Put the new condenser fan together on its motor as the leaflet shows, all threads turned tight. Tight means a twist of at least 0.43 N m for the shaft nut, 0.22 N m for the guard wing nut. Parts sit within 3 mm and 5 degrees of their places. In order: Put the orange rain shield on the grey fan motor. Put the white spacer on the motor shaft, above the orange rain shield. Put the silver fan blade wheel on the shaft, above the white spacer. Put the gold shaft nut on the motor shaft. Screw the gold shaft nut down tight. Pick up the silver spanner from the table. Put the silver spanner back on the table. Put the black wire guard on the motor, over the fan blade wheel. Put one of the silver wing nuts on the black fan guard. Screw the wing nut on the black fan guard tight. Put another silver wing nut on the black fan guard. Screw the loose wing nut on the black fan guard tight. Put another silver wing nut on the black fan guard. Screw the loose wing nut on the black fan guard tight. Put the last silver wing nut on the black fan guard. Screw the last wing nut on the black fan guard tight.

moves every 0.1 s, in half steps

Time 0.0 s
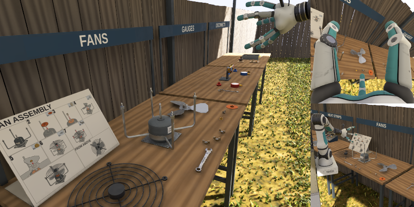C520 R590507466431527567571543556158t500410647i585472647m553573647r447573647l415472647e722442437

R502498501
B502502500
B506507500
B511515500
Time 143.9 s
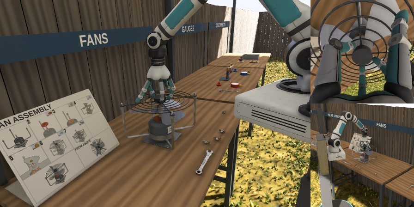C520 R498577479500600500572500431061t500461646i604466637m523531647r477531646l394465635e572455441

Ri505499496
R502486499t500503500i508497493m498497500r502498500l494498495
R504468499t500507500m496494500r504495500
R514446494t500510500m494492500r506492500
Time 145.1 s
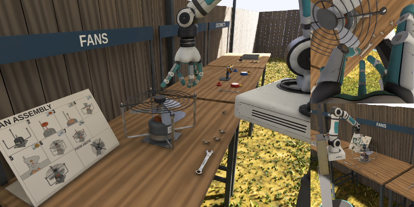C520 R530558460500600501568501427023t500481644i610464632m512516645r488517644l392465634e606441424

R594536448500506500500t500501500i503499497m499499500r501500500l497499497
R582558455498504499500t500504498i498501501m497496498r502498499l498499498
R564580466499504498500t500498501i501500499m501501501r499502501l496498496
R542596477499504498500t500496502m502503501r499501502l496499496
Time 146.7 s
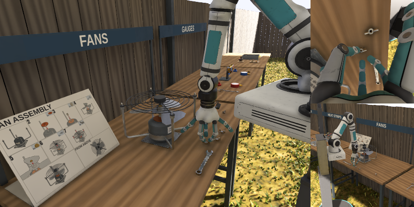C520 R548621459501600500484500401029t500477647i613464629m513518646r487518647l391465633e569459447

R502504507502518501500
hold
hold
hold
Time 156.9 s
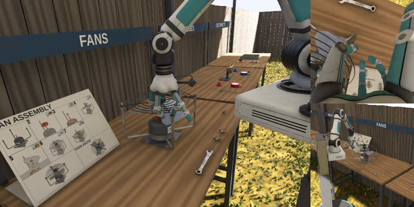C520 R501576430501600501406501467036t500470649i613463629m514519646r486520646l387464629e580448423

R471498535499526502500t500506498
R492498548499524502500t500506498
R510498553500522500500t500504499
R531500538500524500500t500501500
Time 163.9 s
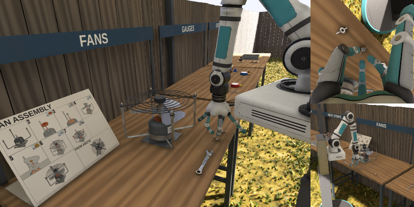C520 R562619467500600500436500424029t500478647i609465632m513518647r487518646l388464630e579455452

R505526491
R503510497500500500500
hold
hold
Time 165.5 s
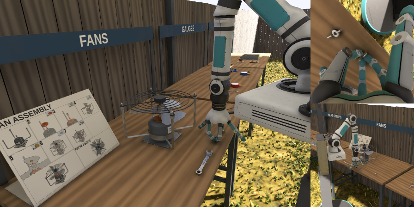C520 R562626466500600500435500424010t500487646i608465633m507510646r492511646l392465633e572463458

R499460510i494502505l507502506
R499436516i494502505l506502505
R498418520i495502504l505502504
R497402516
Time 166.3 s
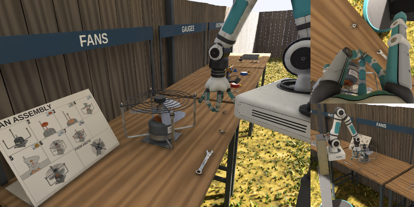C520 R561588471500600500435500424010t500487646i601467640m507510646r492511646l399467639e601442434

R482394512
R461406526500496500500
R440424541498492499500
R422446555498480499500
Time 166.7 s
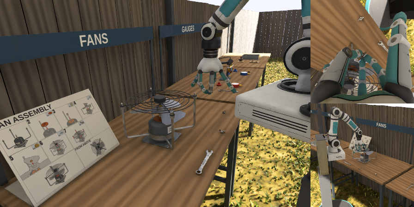C520 R551570477500600500439500421010t500487646i600467640m507510646r492511646l399467640e610440426

R414466561500466500500
R410480561500456500500
R410488561500452500500
R409496563499448502500
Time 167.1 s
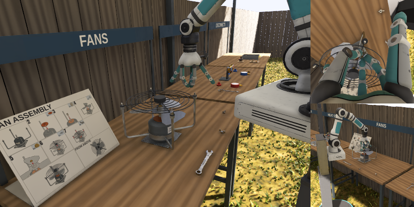C520 R532566491501600500468500405010t500487646i600467640m507510646r492511646l399467640e597444436

R409498563501446502500
R410498561501444502500
R410498561501444502500
R410500561500444500500
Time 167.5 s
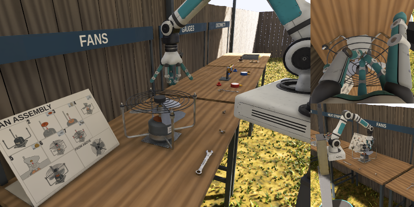C520 R511566504500600500508500400010t500487646i600467640m507510646r492511646l399467640e582452447

R411502562500448500500
R412506560501452502500
R417508557501458502500
R430512548501468502500
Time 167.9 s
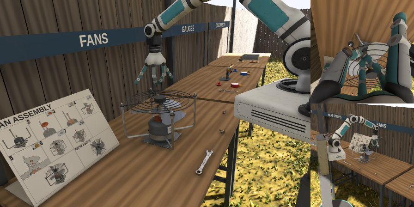C520 R493568517501600500541499409010t500487646i600467640m507510646r492511646l399467640e568465457

R448518537501478502500
R469520522501488502500i499500501m497495497r502496498l501500501
R489516509
R499508502
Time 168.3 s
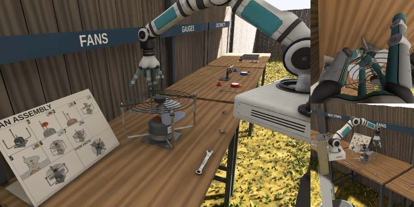C520 R486572521500600500548500412009t500487646i599468640m507510646r492511646l401468640e562473462

hold
hold
hold
R502502499
R504506499
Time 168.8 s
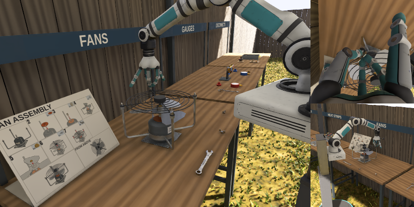C520 R486573521500600500548500412009t500487646i599468640m507510646r492511646l401468640e562473462

R504506499
R504504501
R502504501
R502506499
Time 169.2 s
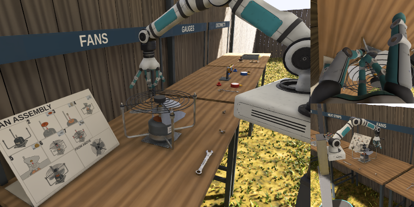C520 R486574521500600500548500412009t500487646i599468640m507510646r492511646l401468640e562474462

hold
hold
hold
hold
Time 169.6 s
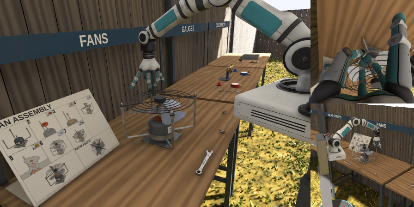C520 R486575521500600500548500412009t500487646i599468640m507510646r492511646l401468640e561474462

R504500499
R504504499
R502504501
R502504501t500504498m498497498r502498499
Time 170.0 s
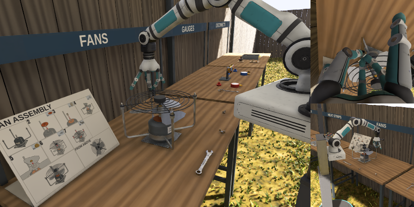C520 R486576521500600500548500412009t500487646i599468640m508510646r492511646l401468640e561475463

Rt500501499m499499499r501499499
Rt500499500m500501500r499500500
hold
Rt500499500m500501500r499501500
Rt500499500m501501500r499501500
Rt500497500m502502500r498503500
Rt500493500i504499497m504506500r496506500l496499497
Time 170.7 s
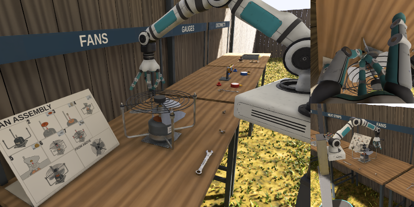C520 R486576521500600500548500412013t500485646i599468640m509511646r491512646l401468640e561475463

Rt500491500i507498495m505508500r495507500l493498495
Ri507498494l493498494
Ri507498494l493498494
Ri507498494l493498494
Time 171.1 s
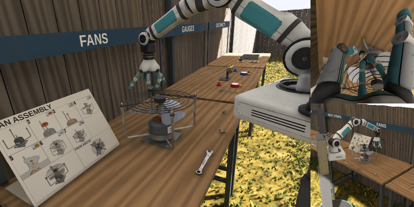C520 R486576521500600500548500412030t500476646i606466635m513519646r487519646l394466635e561475463

R505498497i507498494l493498494
R510494495500504500500
R515492492500508500500
R526494491500512500500
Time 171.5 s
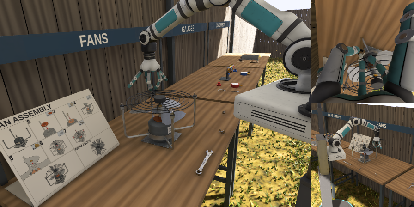C520 R488576520500600500546500411032t500476646i612464630m514520646r486519646l388464630e562473462

R532496490500516500500
R531496480500518500500
R523498465500518500500t500501500
R502498457500518500500
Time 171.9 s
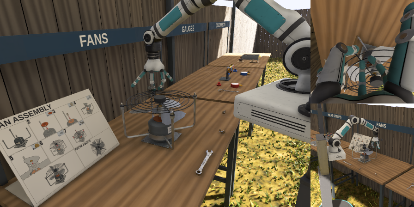C520 R493575516500600500534500406034t500473647i612464629m514520646r486519646l387464629e566468459

R481498459500518500500t500503499
R464500473498518499500t500505498
R454500493498518501500
R458500517499518502500t500503499
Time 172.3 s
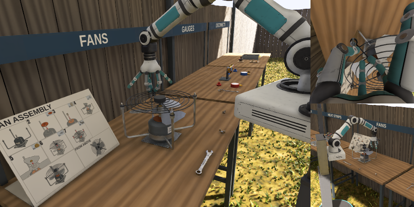C520 R487576511500600500521500402030t500478645i613464629m514520646r486519646l387464629e562470458

R472498533500518500500
R496498543500518500500t500497501
R518498538500518500500t500496502
R535498523499520502500t500494502
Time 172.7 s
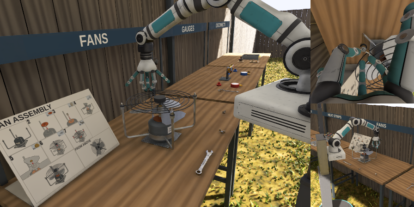C520 R483576517500600500509500400029t500481644i613464629m514520646r486519646l387464629e560475461

R543498504500520500500t500494503
R537498481500518500500t500494502
R523498463500518500500
R502498457500520500500
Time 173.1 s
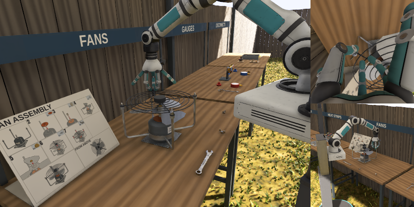C520 R490576517500600500495500400034t500472648i613464629m514520646r486519646l387464629e564469460

R482498462500520500500t500503499
R465500477500518500500t500505499
R456500496500518500500t500506498
R455498518499518502500t500506498
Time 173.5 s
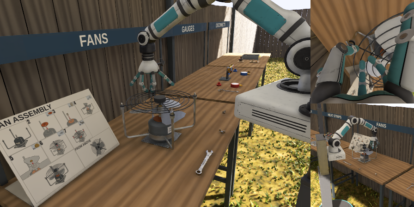C520 R484576511500600500478500402033t500474647i613464629m514520646r486519646l387464629e561472458

R469498537499518502500
R496498544500518500500
R519498541500518500500
R535498525499518502500t500496502
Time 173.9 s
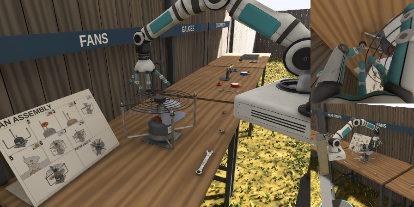C520 R481576517501600500467500406029t500480645i613464629m514520646r486519646l387464629e559477462

R542498506501518502500t500494502
R538498484502520501500t500494502
R526498466500520500500t500495502
R502498457498518499500t500498501
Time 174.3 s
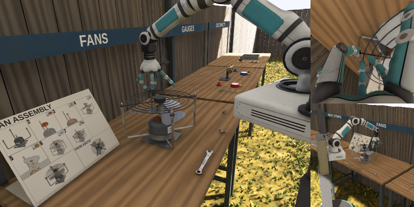C520 R488576517499600500452500412034t500473647i613464629m514520646r486519646l387464629e563471460

R480498461500518500500
R464498479500520500500t500502499
R457498498500520500500t500504499
R463498521500518500500t500506498
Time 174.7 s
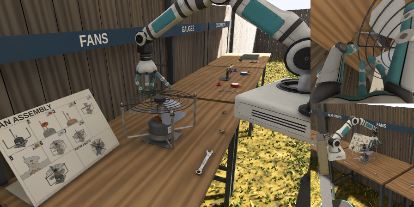C520 R482576512501600500440500420035t500471648i613464629m514520646r486519646l387464629e559474459

R469498541499516502500t500506498
R497500547499518502500
R519498543499518502500
R534498526502516501500t500497501
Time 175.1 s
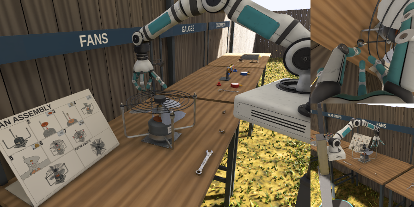C520 R479576519500600500430500429029t500480645i613464629m514520646r486519646l387464629e557479463

R537498511502516501500
R533498495500514500500t500494502
R524498488500512500500t500494503
R516500488t500494503
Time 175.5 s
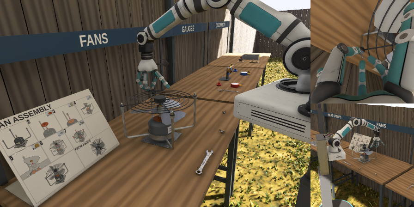C520 R484576520500600500423500437031t500476646i613464629m514520646r486519646l387464629e560475462

Rt500496502
hold
hold
R509498490500506500500t500501500
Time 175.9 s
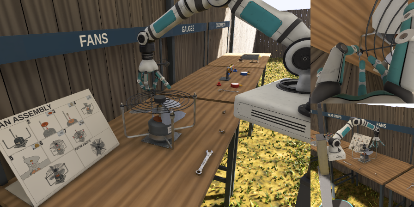C520 R485576519500600501422500437034t500473648i613464629m514520646r486519646l387464629e561474462

R510498480500512500500t500501499
R498496470500514500500t500502499
R482496470499516502500t500503498
R468498482499518502500t500505498
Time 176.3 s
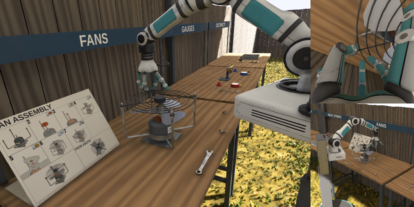C520 R484576514500600501416500445035t500471648i613464629m514520646r486519646l387464629e561473459

R460498501500520500500
R465498521500518500500t500506498
R477498537500518500500t500507497
R497496545499518502500t500506498
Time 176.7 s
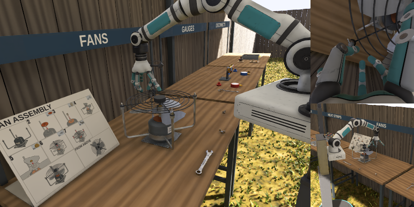C520 R476576517501600500410501457031t500476646i613464629m514520646r486519646l387464629e556480462

R517498542499518502500
R531498530499516502500t500500501
R535498514500516500500t500497502
R532498503500524500500t500494502
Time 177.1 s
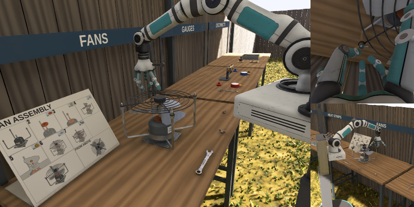C520 R480576523500600500405500469027t500483644i613464629m514520646r486519646l387464629e558480464

R524498496500540500500t500492503
R518500497500568500500t500491503
R516500496500592500500t500490504
R514500494500602500500t500490504
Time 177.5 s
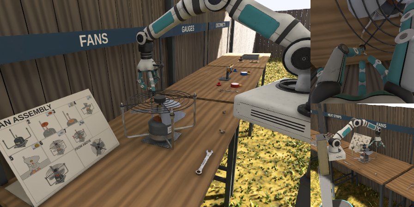C520 R483576524499600501401499515028t500481644i613464629m514520646r486519646l387464629e560477464

R511500491498600499500t500489504
R505500489498590499500t500488505
R502500486498578499500t500486505
R498500485498566499500t500486505
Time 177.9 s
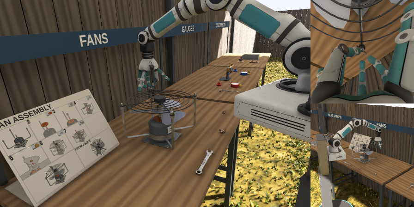C520 R485576525500600501426499567029t500480645i613464629m514520646r486519646l387464629e560477464

R494500484498556499500t500485505
R490500483499536502500t500484505
R487500480499516502500t500483505
Rt500483506
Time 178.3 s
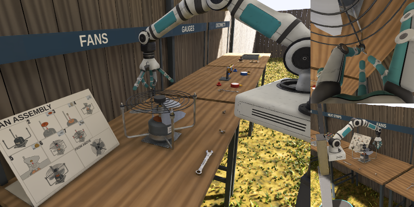C520 R486576526501600501450499587029t500480645i613464629m514520646r486519646l387464629e560477464

Rt500482506
R487500480t500481506
R498502485498504501500t500481506
R514500494t500480506
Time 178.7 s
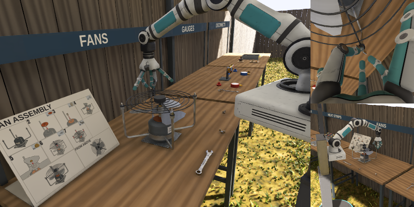C520 R486576526501600501450499587030t500479645i613464629m514520646r486519646l387464629e560477464

R518488495t500479506
R512474495t500489504
R512464501t500510497m500499500r500499500
R523466507t500519494i496501503m498497499r502497499l504501503
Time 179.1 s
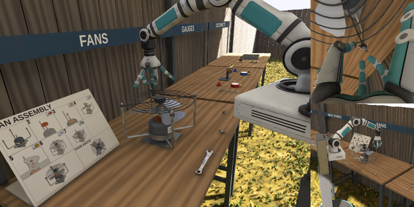C520 R488571524500600500451500587039t500465650i613464629m514520646r486519646l387464629e563474463

R547472509t500511497i500500499m500499501r500499501l500499500
R571476512500498500500t500505498i501500499m500499500r501500500l500500499
R593482516500496500500t500500501i503499498m501501501r499501501l498499498
R603486517500494500500t500501500i501499499
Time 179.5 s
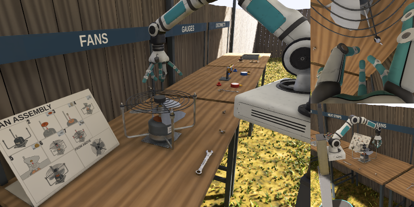C520 R502567528500600500450500587029t500477646i613464629m514518646r487518646l388464630e571466462

R610492517
R612494518500496500500
R611496519500494500500i501500500
R611498519500494500500
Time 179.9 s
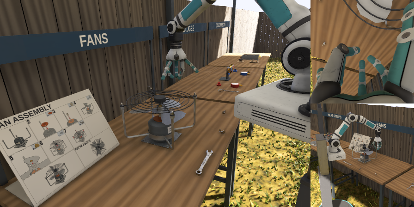C520 R525566532500600500447499585030t500477647i612463629m514519647r486518647l387463629e583457460

R612498518501494498500
R612498518499494498500
R612498518498494499500
R611500519500494500500
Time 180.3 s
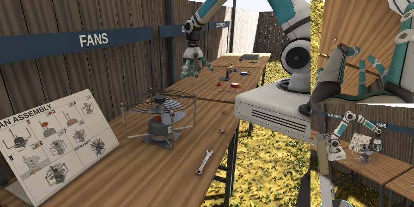C520 R548566535500600500443500582030t500477647i613463629m514519647r486518647l387463629e593453459

R609500519501494498500
R610504517501494498500
R608514516501494498500
R605528518500494500500
